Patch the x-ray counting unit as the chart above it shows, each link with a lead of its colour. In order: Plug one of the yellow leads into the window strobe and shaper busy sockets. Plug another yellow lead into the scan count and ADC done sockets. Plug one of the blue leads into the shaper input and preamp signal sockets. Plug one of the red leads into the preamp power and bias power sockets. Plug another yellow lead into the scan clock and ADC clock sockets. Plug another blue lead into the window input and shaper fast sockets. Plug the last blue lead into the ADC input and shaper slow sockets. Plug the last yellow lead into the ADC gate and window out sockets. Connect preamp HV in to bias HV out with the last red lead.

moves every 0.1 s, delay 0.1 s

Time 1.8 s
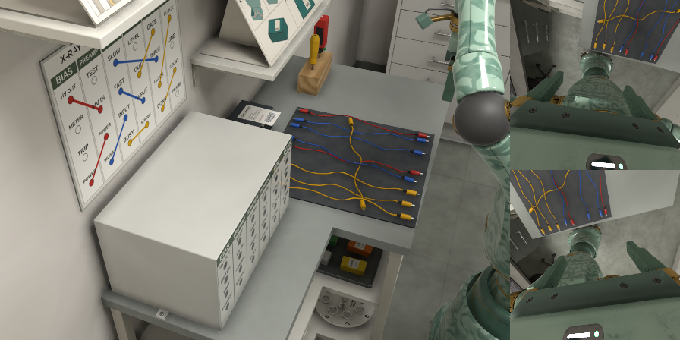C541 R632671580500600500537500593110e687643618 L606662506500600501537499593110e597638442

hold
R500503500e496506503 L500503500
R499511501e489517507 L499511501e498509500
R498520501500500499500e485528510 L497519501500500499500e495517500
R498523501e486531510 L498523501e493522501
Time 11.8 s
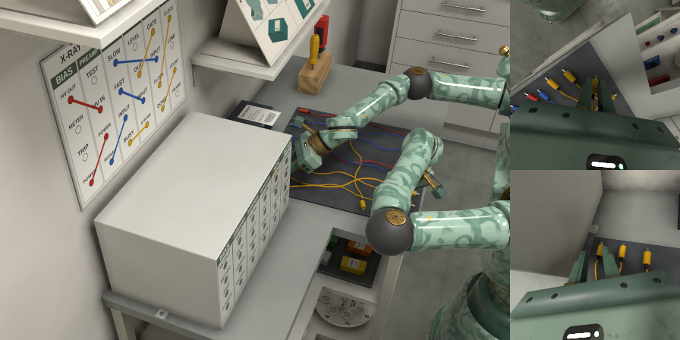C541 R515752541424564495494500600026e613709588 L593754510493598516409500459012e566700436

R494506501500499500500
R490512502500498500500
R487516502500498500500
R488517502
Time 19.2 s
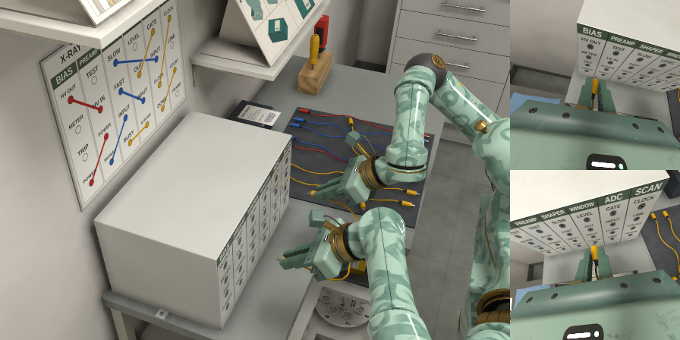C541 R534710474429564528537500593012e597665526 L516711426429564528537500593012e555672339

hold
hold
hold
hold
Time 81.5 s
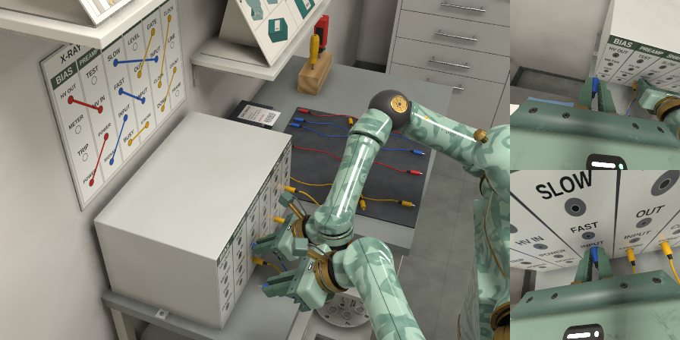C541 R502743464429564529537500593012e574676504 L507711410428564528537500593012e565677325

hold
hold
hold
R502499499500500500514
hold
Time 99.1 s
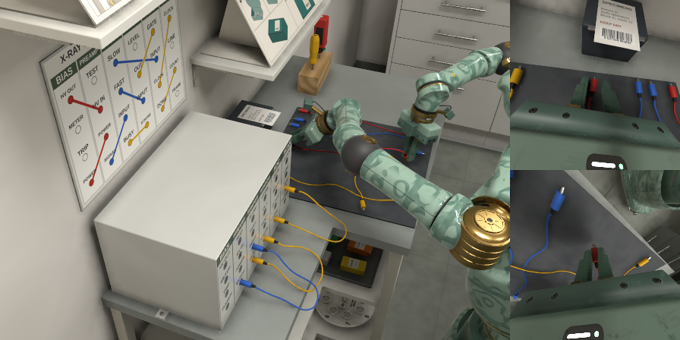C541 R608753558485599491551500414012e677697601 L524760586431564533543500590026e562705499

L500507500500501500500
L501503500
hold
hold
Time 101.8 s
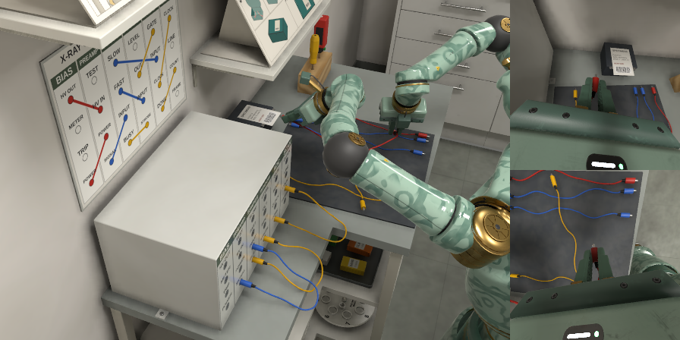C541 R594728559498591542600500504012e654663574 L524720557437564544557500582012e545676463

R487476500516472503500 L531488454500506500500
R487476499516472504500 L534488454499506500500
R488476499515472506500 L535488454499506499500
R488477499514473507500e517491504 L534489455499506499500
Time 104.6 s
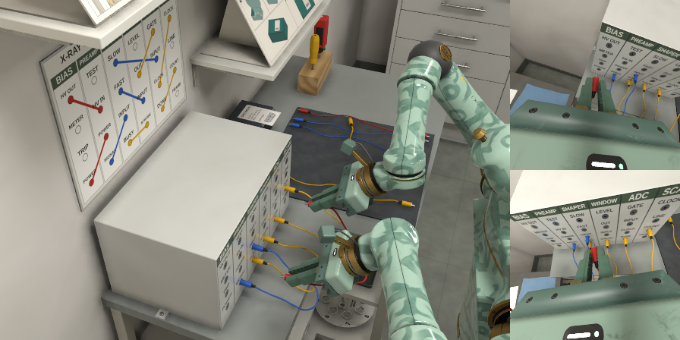C541 R531710463426564519525499597012e595654520 L518710414426564520525500597012e561671334

hold
hold
hold
hold
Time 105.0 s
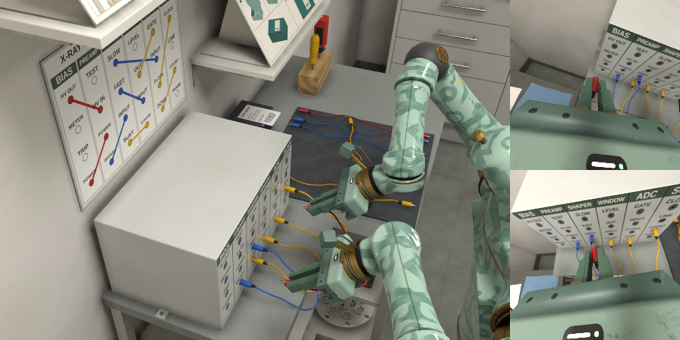C541 R530710462426564518524500597012e593654518 L518710412425564518524500597012e563671330

hold
hold
hold
hold
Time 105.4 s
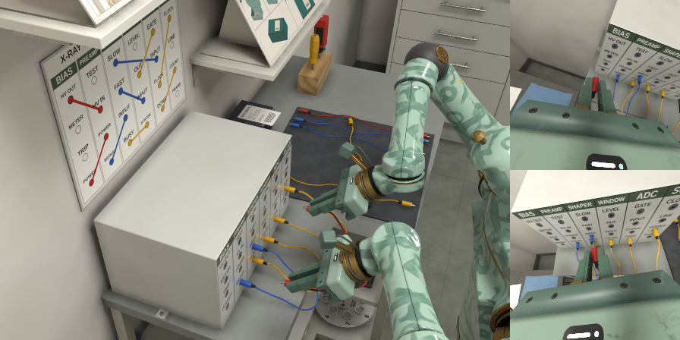C541 R530710462426564518524500597012e593654518 L518710412425564519524500597012e563671330

R498504496500501500500 L496499495500501500500
R494510491500502500500 L491499489500502500500
R488519482500503500500 L481500479500504500500
R482526474500504500500 L474500471500506500500
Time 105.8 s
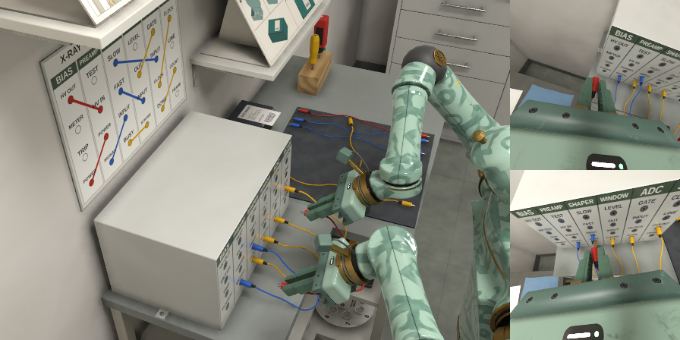C541 R528713460426565520525500597012e591655515 L515710409426564520526500596012e564673328

R479533469500505500500 L471500467500507500500
R477536466500506501500 L471500467500506500500
R476537469500505501500 L478500475500505500500
R476534475500504501500 L487499484500503500500
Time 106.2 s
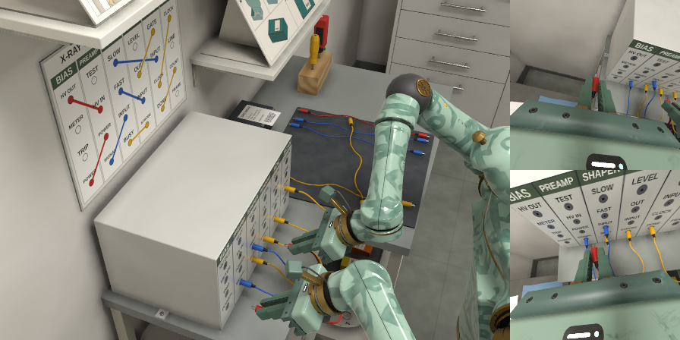C541 R519727447428564526533499594012e581662498 L503710396428564527535500594012e569684317

R476530486499503500500 L494499493
R476525495
R477519503
R480515506500500501500
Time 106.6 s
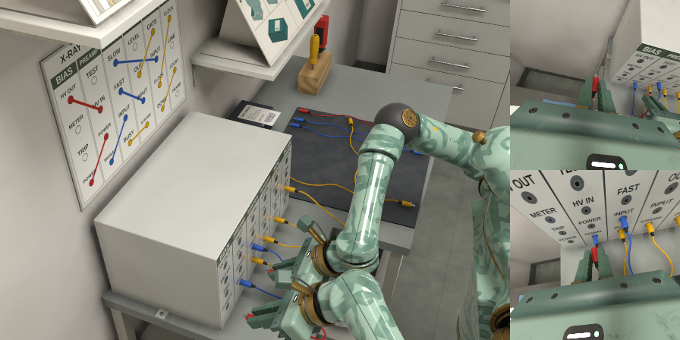C541 R508740442429565528537500593012e573675487 L501710394429564528537500593012e571687315

R485511506
R490507504 L501499500
hold
hold
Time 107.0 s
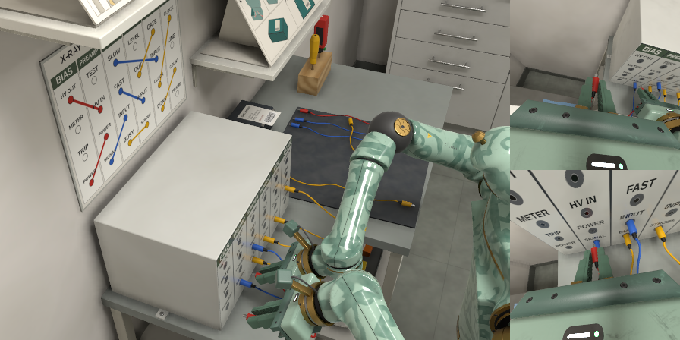C541 R503744444429564528537500593012e572678487 L501710394429564528537500593012e571686315

hold
hold
R500500501
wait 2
R501499500
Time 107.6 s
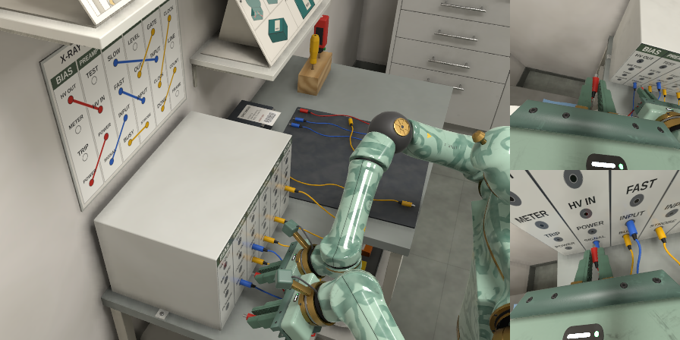C541 R503744444429564528537500593012e572678487 L501710393429564528537500593012e571686315

hold
R499499501
R496499502
R493499504
R490498505500500501500
R489498506
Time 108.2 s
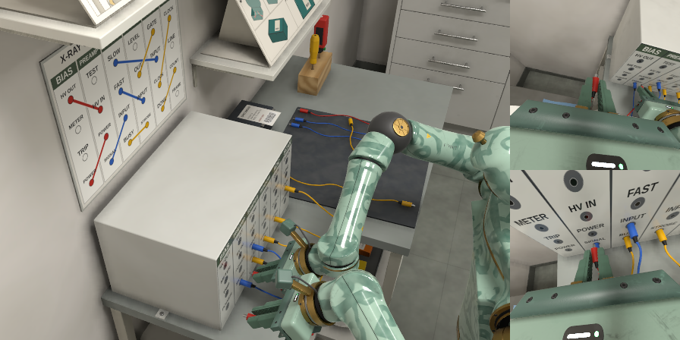C541 R501743445429564528537500593012e571679488 L501710393429564528537500593012e571686315

R490499505
R491499504
R493499503
R493500503
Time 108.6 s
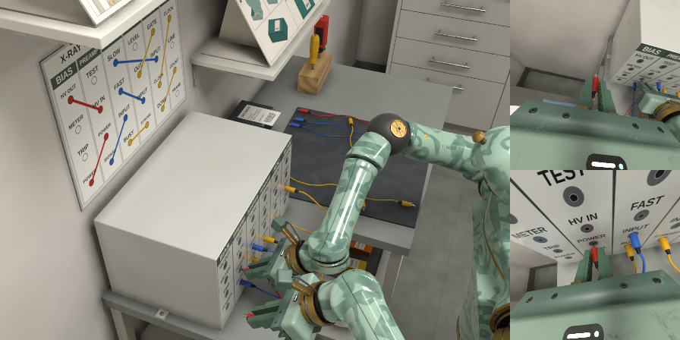C541 R497743447428564528537500593012e571681488 L501710393429564528537500593012e571686315

R491500504
R491501504
R492501504
R492501503
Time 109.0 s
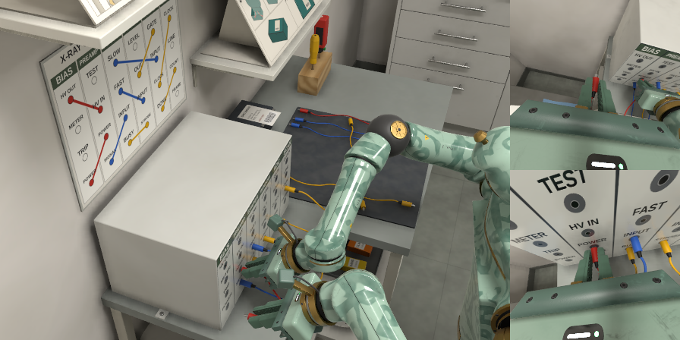C541 R495743448429564528537500593012e571681488 L501710393429564528537500593012e571686315

hold
hold
hold
R499500501e499502502
R502500499e499502502
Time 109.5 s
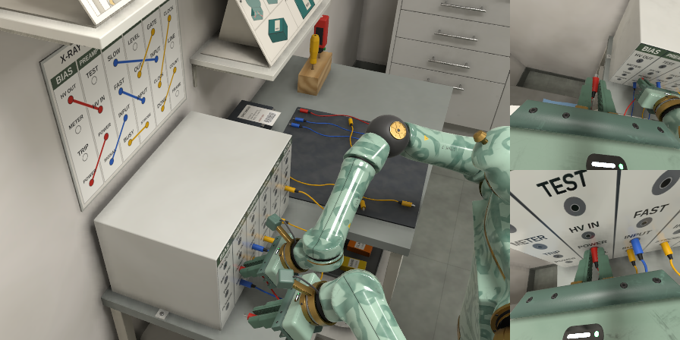C541 R495743448429564529537500593012e571682488 L501710393429564528537500593012e571686315

R503499499
hold
hold
R503499499500500500514
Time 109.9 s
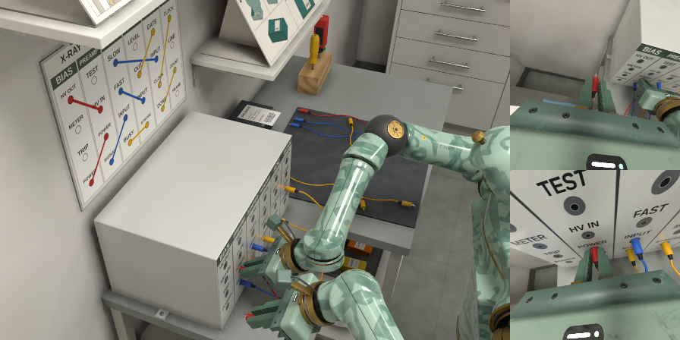C541 R495743448428563528537500593012e570682489 L501710394429564528537500593012e571686315

hold
hold
hold
hold
R503497499
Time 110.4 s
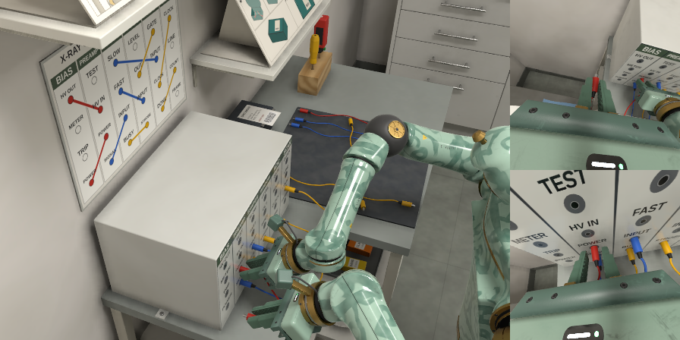C541 R495743447428563528537500593026e570682489 L501710394429564528537500593012e571686315

R507494498 L501500501
R513489495 L502504504
R519484494 L503509509
R525480497 L504519517
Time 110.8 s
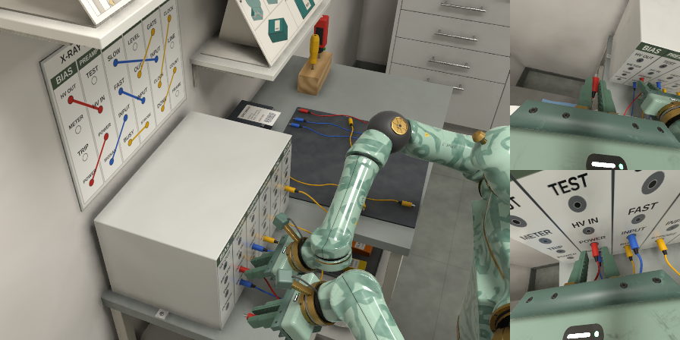C541 R500739446428563528537500593026e572677489 L501712395429564528536500593012e570686315

R529478504 L506528525
R531479514 L508536532
R533479523 L509541536500501501500
R535480531 L510544537e472501530
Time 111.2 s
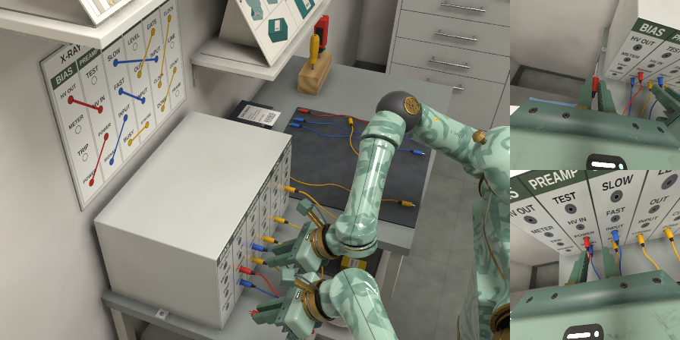C541 R513730450428563528536500593026e578667496 L504726407428564528536500593012e561687323

R536480535500501499500 L509543537
R533482532 L505540534
R528485528 L500537531
R520489520 L493531524
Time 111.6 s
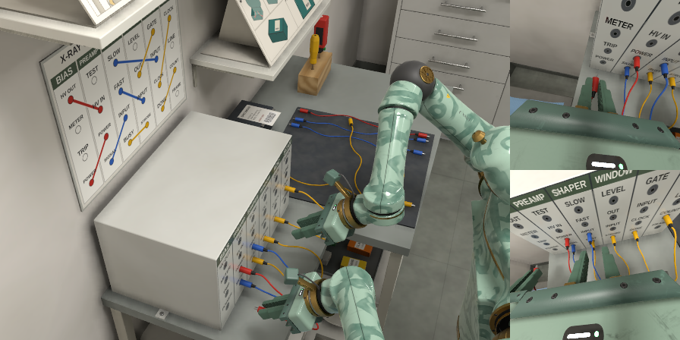C541 R526723463428564528537501593026e586658510 L505744422429564528537500593012e550689337

R513493513500500499500 L486525518
R507496507 L483520512
L483515508500501500500
L486509504
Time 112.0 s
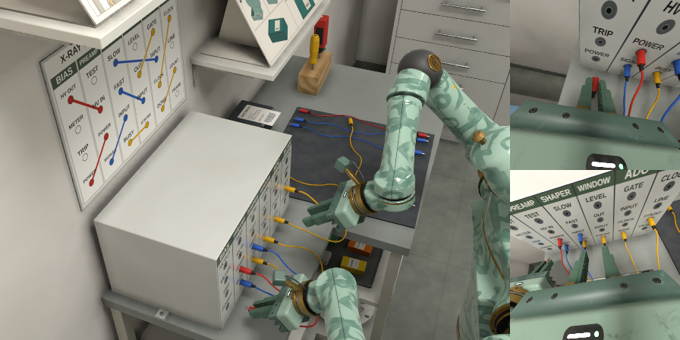C541 R529721467429564528536501593026e589656514 L499753428429564528537500593012e545694345

L491505502
L496502501
hold
hold
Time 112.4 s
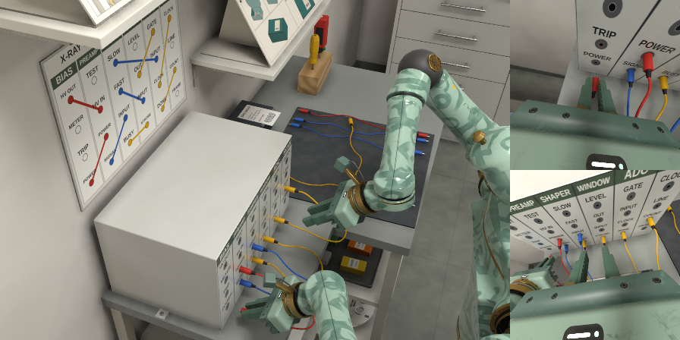C541 R529721467429564528537500593026e589656514 L496755428429564529537500593012e544696346

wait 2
L498498500
L495497500
L491497500
L489497501501500501500
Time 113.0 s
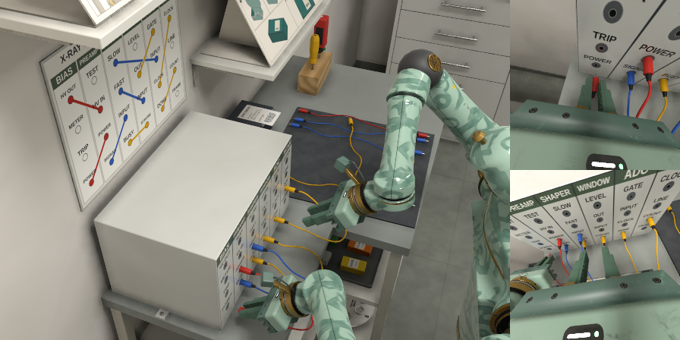C541 R529721467429564528537500593026e589656514 L494754428429564529537500593012e544696346

L489498502
L490499503
L491500503
L491500503
